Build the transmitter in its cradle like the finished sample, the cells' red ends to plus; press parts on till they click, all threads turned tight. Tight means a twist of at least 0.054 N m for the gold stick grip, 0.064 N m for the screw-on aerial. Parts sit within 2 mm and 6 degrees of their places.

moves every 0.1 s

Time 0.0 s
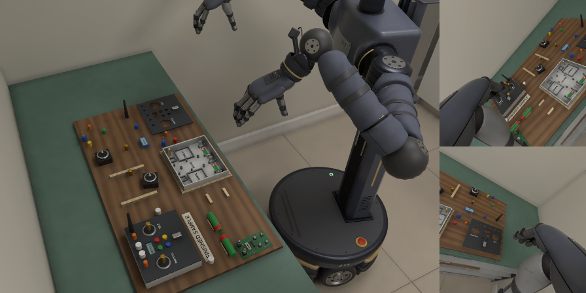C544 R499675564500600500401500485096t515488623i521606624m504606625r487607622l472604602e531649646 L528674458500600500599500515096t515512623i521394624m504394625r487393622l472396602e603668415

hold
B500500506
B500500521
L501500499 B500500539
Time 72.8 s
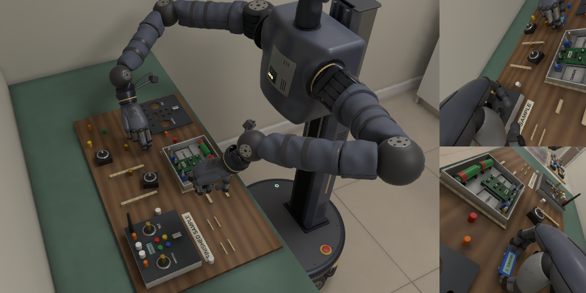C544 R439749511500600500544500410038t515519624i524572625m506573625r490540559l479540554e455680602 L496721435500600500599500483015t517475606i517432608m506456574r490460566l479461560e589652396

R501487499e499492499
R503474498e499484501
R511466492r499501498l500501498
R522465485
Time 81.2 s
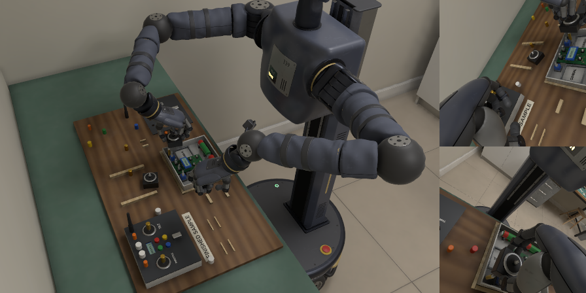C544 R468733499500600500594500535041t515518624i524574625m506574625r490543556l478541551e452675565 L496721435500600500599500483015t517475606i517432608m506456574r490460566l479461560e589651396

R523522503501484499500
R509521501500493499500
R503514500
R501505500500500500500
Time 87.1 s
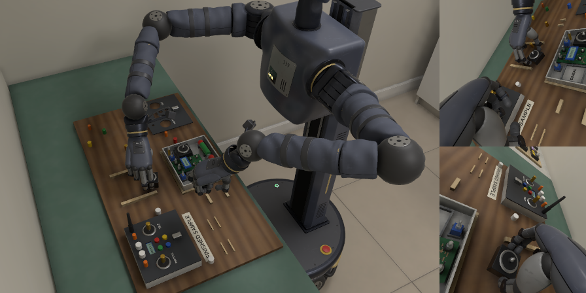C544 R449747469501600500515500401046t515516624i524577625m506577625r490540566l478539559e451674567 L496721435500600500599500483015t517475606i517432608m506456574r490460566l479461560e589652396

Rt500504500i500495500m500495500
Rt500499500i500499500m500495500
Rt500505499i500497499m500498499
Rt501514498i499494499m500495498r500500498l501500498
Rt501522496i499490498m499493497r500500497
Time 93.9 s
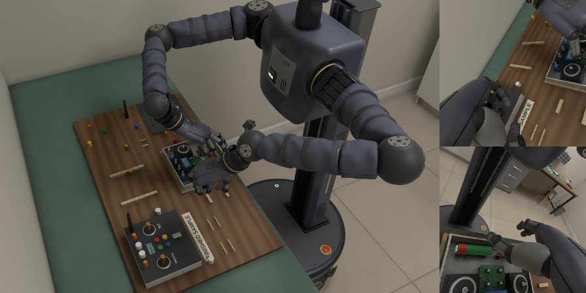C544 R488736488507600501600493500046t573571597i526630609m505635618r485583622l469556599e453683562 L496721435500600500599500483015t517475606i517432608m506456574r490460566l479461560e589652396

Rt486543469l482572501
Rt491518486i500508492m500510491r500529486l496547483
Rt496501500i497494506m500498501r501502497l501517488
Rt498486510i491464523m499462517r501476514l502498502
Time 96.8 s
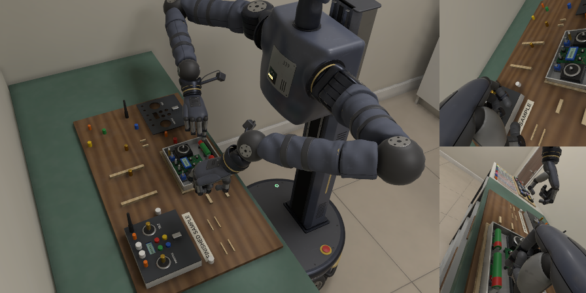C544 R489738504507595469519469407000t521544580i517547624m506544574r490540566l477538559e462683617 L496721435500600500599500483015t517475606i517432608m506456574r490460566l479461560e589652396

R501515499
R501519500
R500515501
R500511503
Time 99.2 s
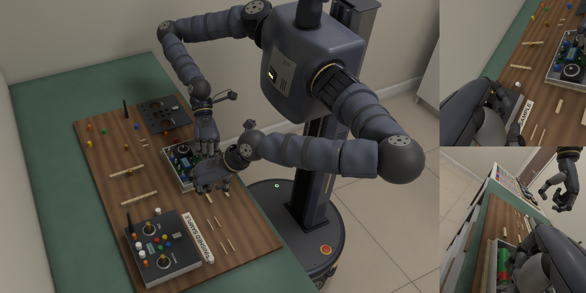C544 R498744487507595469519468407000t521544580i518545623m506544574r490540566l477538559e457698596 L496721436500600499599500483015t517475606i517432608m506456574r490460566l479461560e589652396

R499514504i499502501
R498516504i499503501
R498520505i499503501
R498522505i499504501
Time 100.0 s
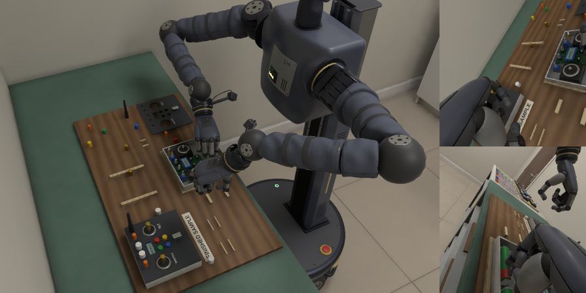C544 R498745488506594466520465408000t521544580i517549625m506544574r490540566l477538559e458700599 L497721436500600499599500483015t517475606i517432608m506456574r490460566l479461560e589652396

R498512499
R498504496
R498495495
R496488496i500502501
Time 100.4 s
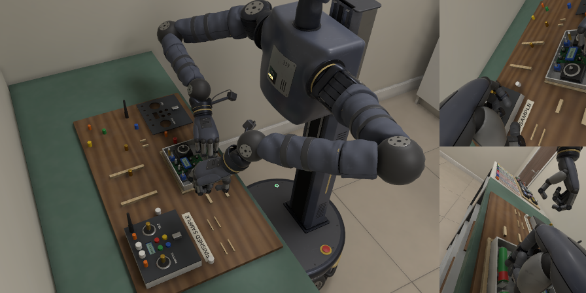C544 R498744486507595469519469407000t521544580i517547624m506544574r490540566l477538559e457699597 L496721435500600500599500483015t517475606i517432608m506456574r490460566l479461560e589652396

R492484498
R482488501
R467495501i499500500
R457499500i500499500
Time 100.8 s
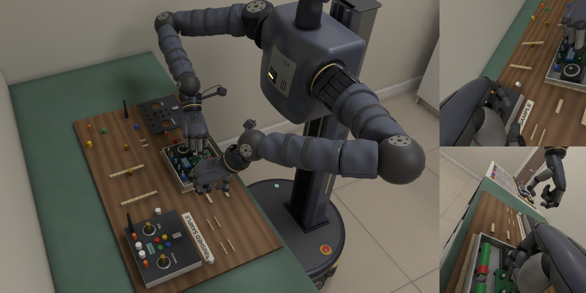C544 R487740486506595470519469407000t521544580i517549625m506544574r490540566l477538559e455690598 L496721435500600499599500483015t517475606i517432608m506456574r490460566l479461560e589652396

R456501500
R466504500e497479499
R481510500e498491497
R493513500
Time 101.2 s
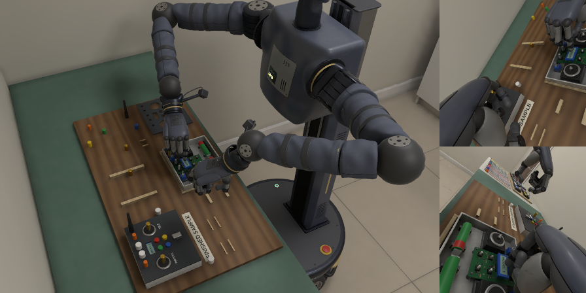C544 R475742486507595469519469407000t521544580i517548624m506544574r490540566l477538559e454682599 L496721435500600500599500483015t517475606i517432608m506456574r490460566l479461560e589652396

R499512502
R500510503
R500513504
R500517505
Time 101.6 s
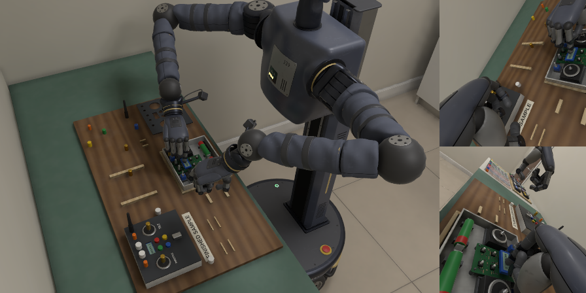C544 R475744487506594468519467408000t521544580i517549625m506544574r490540566l477538559e454683599 L497721436500600499599500483015t517475606i517432608m506456574r490460566l479461560e589652396

R500521505
R499523505
R499524504i500496499
hold
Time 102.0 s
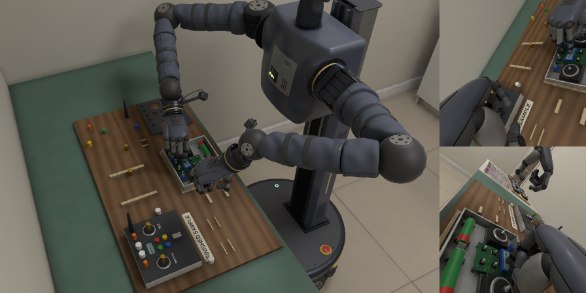C544 R475744487506594466519465408000t521544580i517552626m506544574r490540566l477538559e455684600 L497721436500600499599500483015t517475606i517432608m506456574r490460566l479461560e589652396

Ri501494498
R499519502i501495499
R500513500
R500505498i501495498
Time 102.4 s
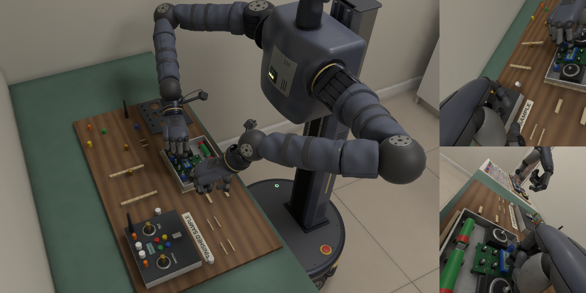C544 R475744487506594467519467408000t521544580i517550625m506544574r490540566l477538559e455684600 L497721436500600499599500483015t517475606i517432608m506456574r490460566l479461560e589652396

R500497497i501493498
R500492497
R501492498
Ri500502501
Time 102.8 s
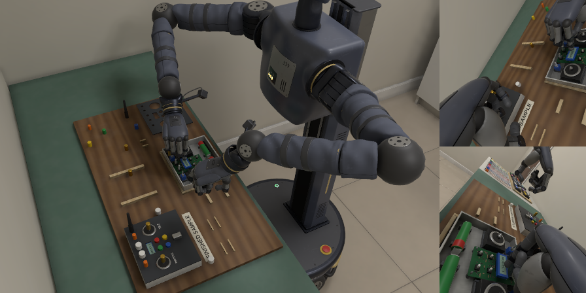C544 R475742486507595469519469407000t521544580i518544623m506544574r490540566l477538559e454683599 L496721435500600500599500483015t517475606i517432608m506456574r490460566l479461560e589652396

hold
hold
R499489502500498500500i500501500
R498479505501495500500
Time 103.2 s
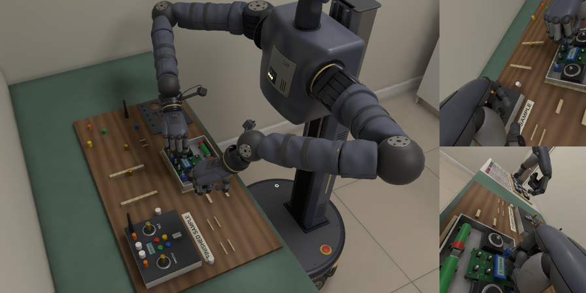C544 R474739487507595470521469407000t521544580i518546624m506544574r490540566l477538559e454681599 L496721435500600500599500483015t517475606i517432608m506456574r490460566l479461560e589652396

R497482512502489501500e502494509
R496491518503483501500e505512512
R496496521503481501500e506521510
R496498522503481501500e505517507
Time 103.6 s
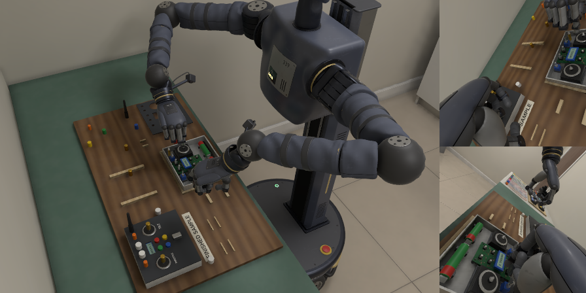C544 R473735495512596476543473414000t521544580i518545624m506544574r490540566l477538559e456684604 L496721435500600500599500483015t517475606i517432608m506456574r490460566l479461560e589652396

R497502520503481501500e503512503
R497505517502483501500e501506499
R498505510501490501500
hold
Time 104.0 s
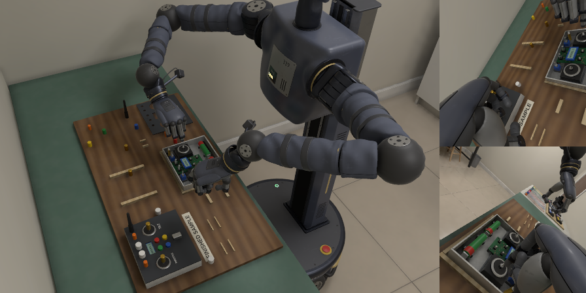C544 R472736501515597481559476423000t521544580i518545624m506544574r490540566l477538559e457687604 L496721435500600500599500483015t517475606i517432608m506456574r490460566l479461560e589651396

R500500500
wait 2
Rt500500509i499512503m500500505
Rt498491530i498529506m499506525
Rt496467543i501548503m499531545l501501500
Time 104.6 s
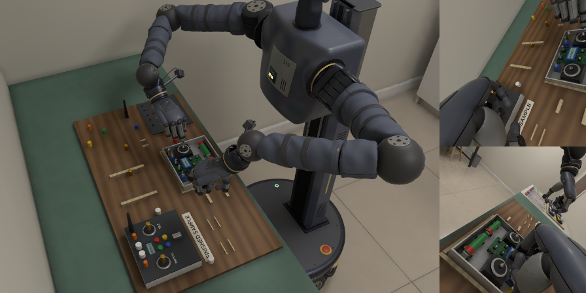C544 R472736501515597481559476423000t520544591i517554626m506543582r490540566l477538559e457687604 L496721435500600500599500483015t517475606i517432608m506456574r490460566l479461560e589651396

Rt495449533i504550498m500557543
Rt497455515i504530497m501556525
Rt498472501i503518496m501532506
Rt499488498i504509497m501514500
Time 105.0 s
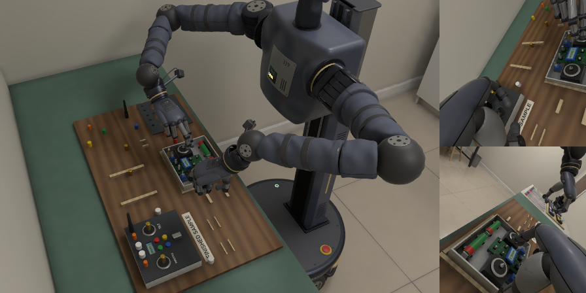C544 R472736501515597481559476423093t515493624i521600626m506602625r490540566l478539559e457687604 L496721435500600500599500483015t517475606i517432608m506456574r490460566l479461560e589651396

hold
Rt500502500i502500500m500499500
R499499508501494501500t500512501i501493500m500488500l501500500
R497497519502486502500t500516501i500491500
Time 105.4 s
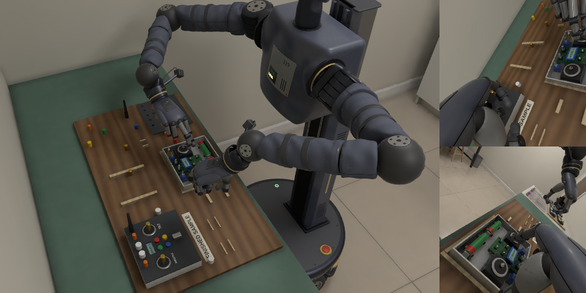C544 R472736502515597482562477425093t515492624i524600626m506601625r490540566l478539559e457687604 L496721435500600500599500483015t517475606i517432608m506456574r490460566l479461560e589651396

R494496533503475503500t500514500i500491499m500488500
R492495547504465504500t500512500i500491499m500488500
R490493554504460506500t500514500i500489500m500488500e499489502
R490492556503458507500t500515500i500488500m500488500e499486503
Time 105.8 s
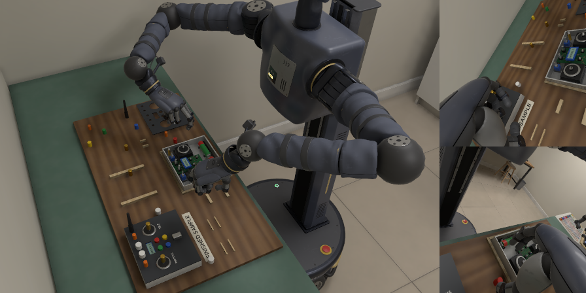C544 R468734521514599493591485461061t515510624i524587625m506585625r490540566l479539559e457684606 L496721435500600500599500483015t517475606i517432608m506456574r490460566l479461560e589651396

R491492557503458507500i500488500m500488500e501488507
R491493558502458507500t500503500i500490500m500495500e503489510
R491494555501460507500t500501500i500495500m500495500
R492495550500463507500t500499500i500499500m500499500
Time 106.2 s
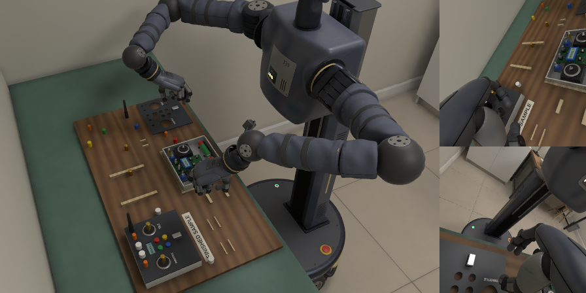C544 R464731545505600500598495521040t515519624i524574625m506576625r490540566l479539559e458680611 L496721435500600500599500483015t517475606i517432608m506456574r490460566l479461560e589651396

R495501536500474505500t500506499i500498499m500495499r500500499l500500499e506490513
R498511517501487502500t500502500i500498500m500498500r500501500l500500501e502492505
R499513505t500506499i500496499m500496499r500500499l500500499
R499507501500499500500t500498500i500501500m500501500r500500501l500500501
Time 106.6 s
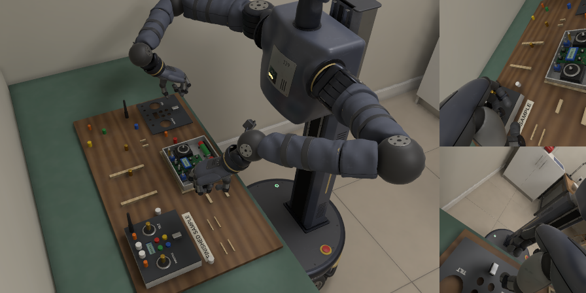C544 R462733555500600500589500545034t515523624i524572625m506572625r490540566l479539559e460677615 L496721435500600500599500483015t517475606i517432608m506456574r490460566l479461560e589652396

Ri500501500m500501500
Rt500497501i500501501
hold
hold
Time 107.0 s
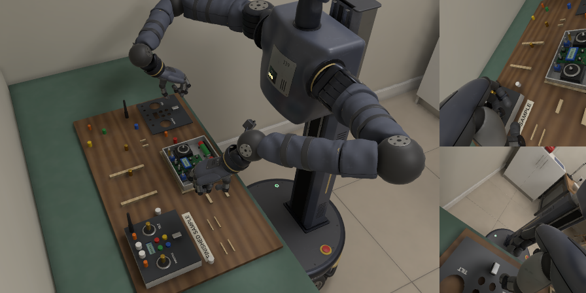C544 R462734555500600500589500545037t515521624i524573625m506573625r490540566l479539560e460678615 L496721435500600500599500483015t517475606i517432608m506456574r490460566l479461560e589652396

hold
hold
hold
R501509500
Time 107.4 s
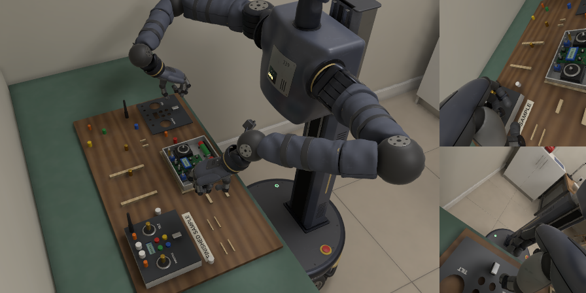C544 R462734555500600500589500545036t515521625i523572626m506573625r490540566l479539560e460678615 L496721435500600500599500483015t517475606i517432608m506456574r490460566l479461560e589652396

R501518499
R500523499
R500524500
R500521500
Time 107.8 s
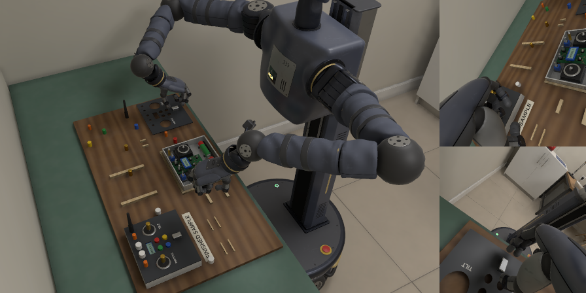C544 R462744555501600500589499545036t515521625i523572626m506573625r490540566l479539560e460681614 L496721435500600500599500483015t517475606i517432608m506456574r490460566l479461560e589652396

R500516500
R500509500
hold
hold
Rt500505500i500495500m500497501
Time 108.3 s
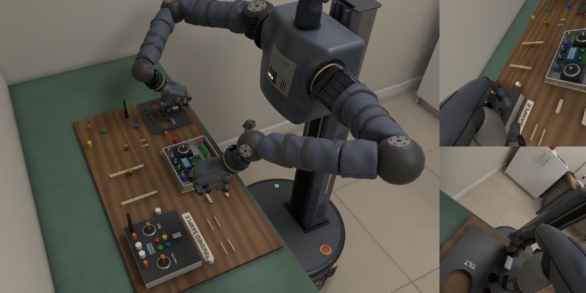C544 R462748555500600500589500545036t515521625i523572626m506573625r490540566l479539560e460683613 L496721435500600500599500483015t517475606i517432608m506456574r490460566l479461560e589652396

Rt500506500i500494500m500496501
Rt500506500i500494500m500495500
Rt500505500i500494500m500494500
Rt500505500i500494500m500494500
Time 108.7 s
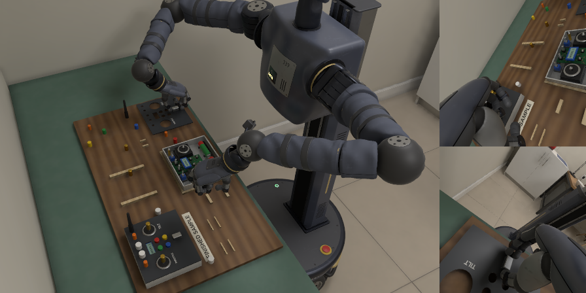C544 R462747555500600500589500545024t515527625i524565626m506567625r490540566l479539560e460683613 L496721435500600500599500483015t517475606i517432608m506456574r490460566l479461560e589652396

Rt500505500i500494500m500495500
Rt500500499i500499500m500494500
Ri500500499m500494499
Rt500504499i500496499m500499499
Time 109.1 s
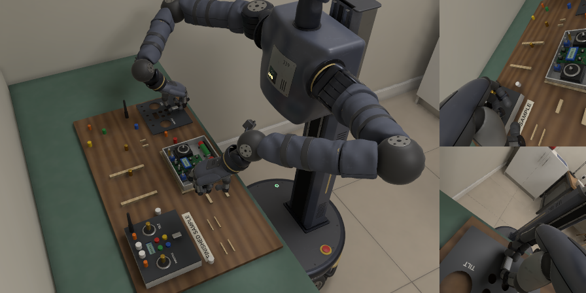C544 R462747555500600500589500545021t515527625i524564626m506562626r490540566l479539560e460683614 L496721435500600500599500483015t517475606i517432608m506456574r490460566l479461560e589652396

Rt501514497i499492498m500497498r500500498l500500499
Rt502521495i499490497m500495497r500500497l501500497
Ri498490497m500494497
Ri498489497r500500497
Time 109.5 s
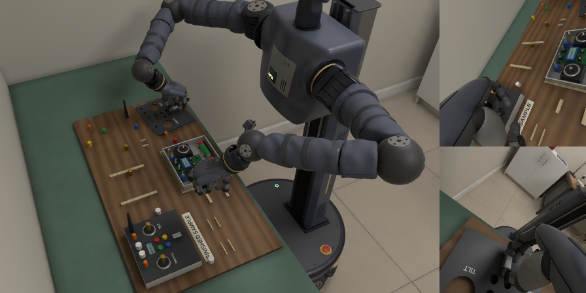C544 R462747555500600500589500545015t514531624i525564626m506559624r490540564l479539558e460683613 L496721435500600500599500483015t517475606i517432608m506456574r490460566l479461560e589652396

Ri497486496m500497499r500500497l501500497
Rt504516495
Rr500500497
Rt505517494i497486495r500500497l500500498
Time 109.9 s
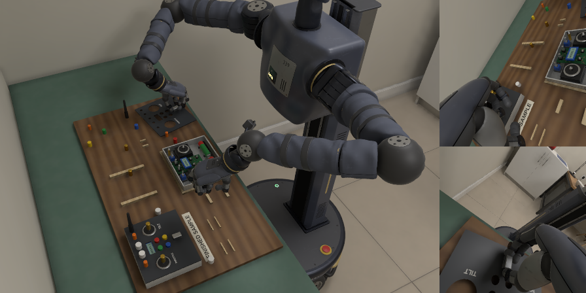C544 R462747555500600500589500545014t513531624i525563626m506558624r491540560l480539555e460683613 L496721435500600500599500483015t517475606i517432608m506456574r490460566l479461560e589652396

Rl500500498
R500498500t505518494i497485495r500501497l500500498
R500489500t506518494l500501498
R501478498t506519494e499490500
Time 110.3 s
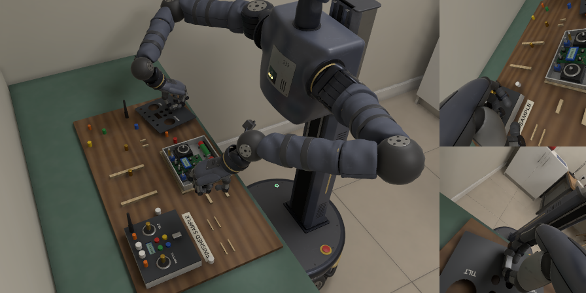C544 R462744555500600500589500545014t514531624i524563626m506558624r491541557l479540552e460683614 L496721435500600500599500483015t517475606i517432608m506456574r490460566l479461560e589652396

R506470489i497484495r499501499e496487495
R511468478t506520493i497483494m499497499l500501499e492490485
R517478465t506521493r499501499e487494471
R521490455r500502499
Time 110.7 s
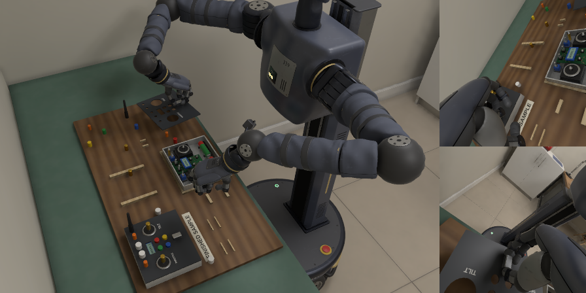C544 R468734543500600500589500545013t514532624i525564626m506556623r490541556l478541551e457678607 L496721436500600499599500483015t517475606i517432608m506456574r490460566l479461560e589652396

R524497450i496482494m500499500l500501500
R524498450
R524498450e491500451
R524498450
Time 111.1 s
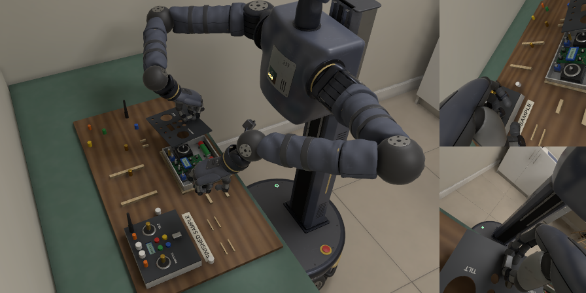C544 R479733521500600501589500545013t514532624i524564627m506556624r490543556l478542551e451679586 L496721435500600499599500483015t517475606i517432608m506456574r490460566l479461560e589652396

R524498450i497480493
R525498450
R524497452e505501449
R521499457e507498455
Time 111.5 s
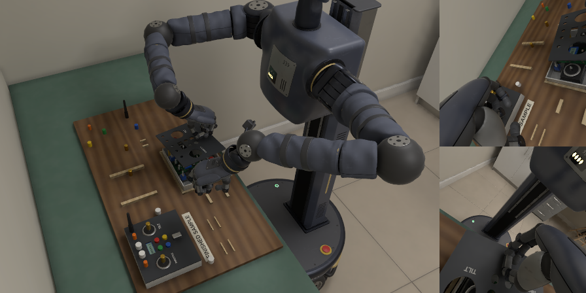C544 R489732500500600501589499545013t514532624i524564627m506556624r490543556l478542551e452681563 L496721435500600500599500483015t517475606i517432608m506456574r490460566l479461560e589651396

R515504469i497480492m500501500
R509509482
R503507493
hold
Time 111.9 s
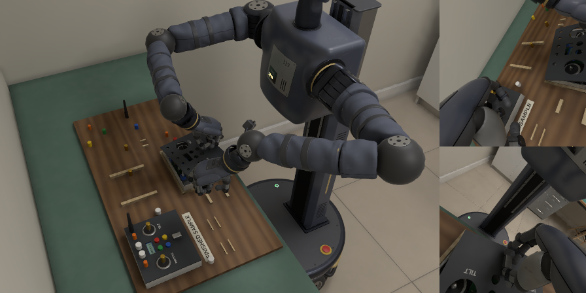C544 R493734493500600500589500545013t514532624i525564626m506557623r490543556l478542551e455682553 L496721435500600500599500483015t517475606i517432608m506456574r490460566l479461560e589651396

hold
hold
R500501500501507500500
R499502499502513500500
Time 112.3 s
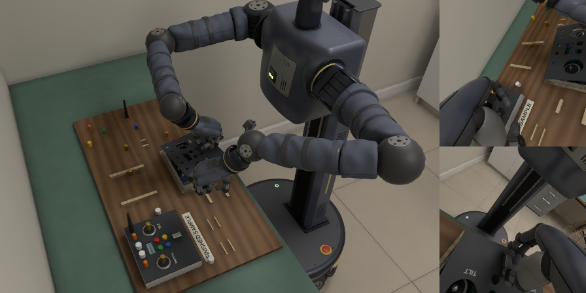C544 R493735493500600501592499539013t514532624i525564626m506557623r490543556l478542551e454682554 L496721435500600500599500483015t517475606i517432608m506456574r490460566l479461560e589651396

R499504499502513500500
R500507500502510501500t507520493m501501501
R500510500
R500511500500502500500
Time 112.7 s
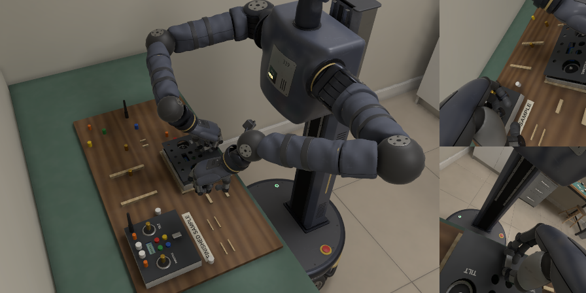C544 R493738492500600504596499527013t514532624i525564626m506557624r490543556l478542551e454684556 L496721435500600500599500483015t517475606i517432608m506456574r490460566l479461560e589651396

R500512500
R500511500e500502501
R500507500
hold
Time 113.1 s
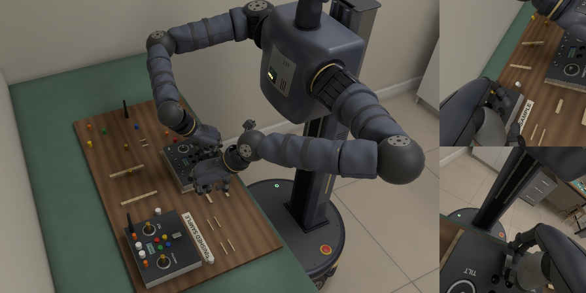C544 R493742492500600504596499527013t514532624i525564626m506557624r490543556l478542551e454686556 L496721435500600500599500483015t517475606i517432608m506456574r490460566l479461560e589652396

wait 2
R500503501t508525490i495477491m500499500
R500506502t509527489i495476490m499498499
R500510504
R500514505i496477490m500499500
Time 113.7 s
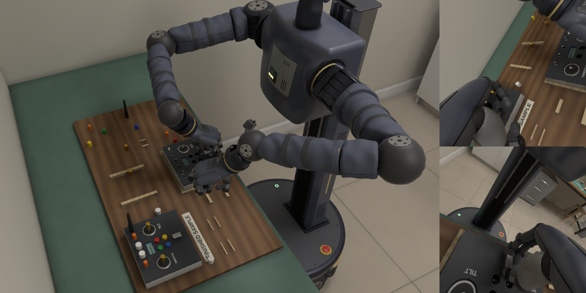C544 R493742493500600503596499527013t514532624i524563626m506556624r490543556l478542551e454686557 L496721435500600500599500483015t517475606i517432608m506456574r490460566l479461560e589651396

R500519506t504527489i497482494m500493496
R499523506
R499523506
R498501500500500500500
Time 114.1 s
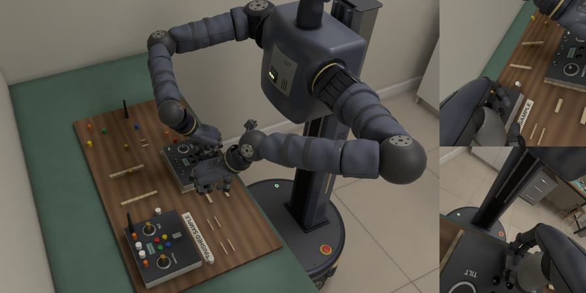C544 R493742493500600503597499526012t513531624i524563626m506555623r490543556l478542551e454686557 L497721435500600500599500483015t517475606i517432608m506456574r490460566l479461560e589651396

hold
hold
hold
hold
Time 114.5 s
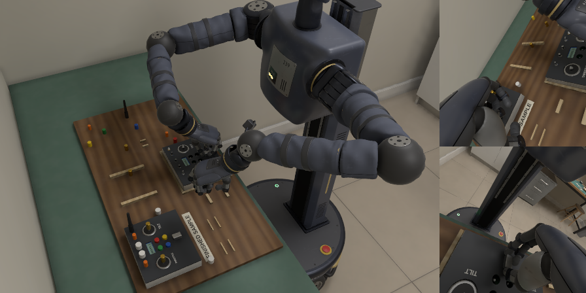C544 R492742493500600503597499526011t513533624i524564626m506554622r490543556l478542551e454687557 L496721435500600500599500483015t517475606i517432608m506456574r490460566l479461560e589652396

R500501501t504521493i497484495m500496498
R500500502t501508498i499494499m500499500
Rt500499500i500501500m500501500
Rt500498500i500502500m500502500
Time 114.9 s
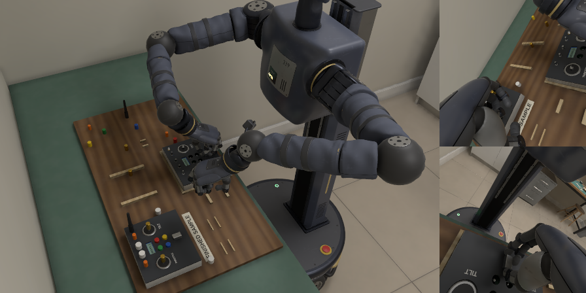C544 R492742493500600502597499526014t512531624i524565626m506555623r490543556l478542551e454687558 L496721435500600500599500483015t517475606i517432608m506456574r490460566l479461560e589652396

Rt500497500i500504500m500503500
Rt500497500i500504500m500505500
Rt501492500i499509499m500514502r500499502l500500502
R500498501t502493500m501518503r500498506l501498505
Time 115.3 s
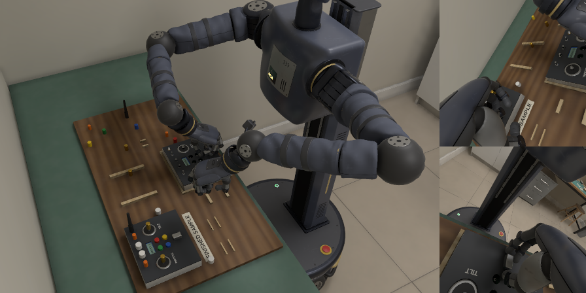C544 R492742493500600502596499526022t512527624i524569626m506560622r490543556l478542551e454687558 L496721435500600500599500483015t517475606i517432608m506456574r490460566l479461560e589652396

R500489502m501518503r500499504l500499503
R496480503t502502500i500496500m501505502r500498508l501498507
R484483513500501499500t502510499i500495500m500495500r500499505l500499504e495488517
R470492524500502498500t501503500i500498500m500497500r500499505l501499504e494492529
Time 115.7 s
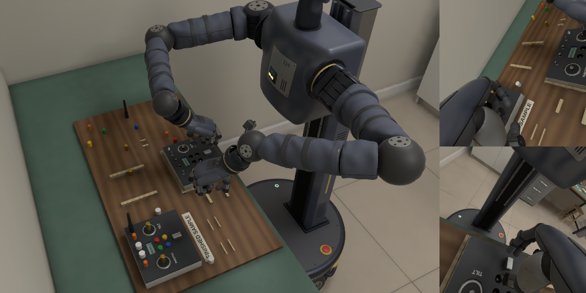C544 R487736497501600502597499525027t515528624i524570625m507571625r490540565l479539559e453683561 L496721435500600500599500483015t517475606i517432608m506456574r490460566l479461560e589652396

R460498531499503498500i500499500m500497500e495497537
R455500535499503498500t501508498i500494499m500495498r500500499l500500499e497499538
R458500534500502498500t500499501i500497500m500497500r499500500l500500501e499499534
R464502528500502498500t500507499i500496499m500496499r500500499l500500499e500499525
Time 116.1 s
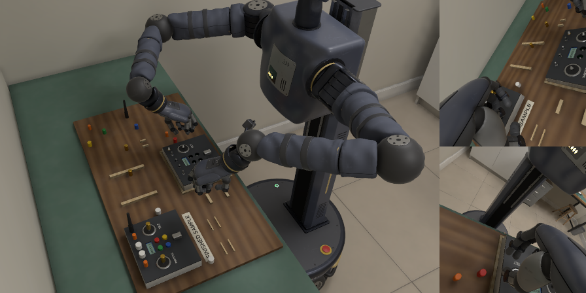C544 R469736511504600501598495522021t516530624i524566625m507567625r490540565l479539559e451682577 L496721436500600500599500483015t517475606i517432608m506456574r490460566l479461560e589651396

R478509517t499495501i500501500m500500501r500500501l500500501
R491515507
R498511501
hold
